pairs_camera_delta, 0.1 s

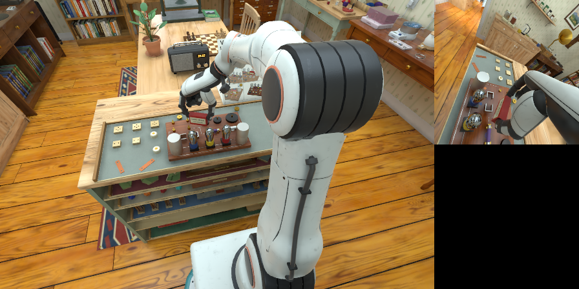R -73 -116 786, 1 62 78, -98 -15 14, 40, tips 21 25 177, 22 109 178, 9 64 89, -15 61 80, -31 60 72. Base. Camera 673, 0 -63 -77

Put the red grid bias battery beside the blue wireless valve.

position x=-31 y=+20 z=-2 rotation rx=-1.0 ry=-9.6 rz=-10.2 grip=-15 thumb thumb_x=+4 thumb_y=+35 thumb_z=-8 index index_x=+4 index_y=-36 index_z=-9 middle middle_x=+0 middle_y=+0 middle_z=+0 ring ring_x=+0 ring_y=+0 ring_z=+0 little little_x=+1 little_y=+0 little_z=+0 | base forward=+0 left=+0 turn_left=+0.0
